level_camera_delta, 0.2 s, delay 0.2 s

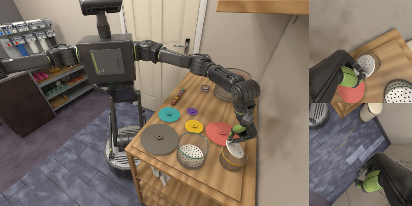R -674 380 309, -60 79 7, 74 59 -32, 4, tips 16 33 124, 16 60 125, 7 44 74, -10 40 66, -22 39 59. L 303 484 360, -35 93 12, -87 -37 33, 0, tips 15 -40 124, 16 -53 126, 7 -45 64, -10 -42 57, -22 -41 52. Base. Camera 635, -2 62 78, 100 3 0

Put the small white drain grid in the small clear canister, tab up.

R500500500500500500499t500500500i500500500m500500500r500500500l501500499 L507546494501500499500t502494498i501508497m500500500r500501500l500500500 B500500500
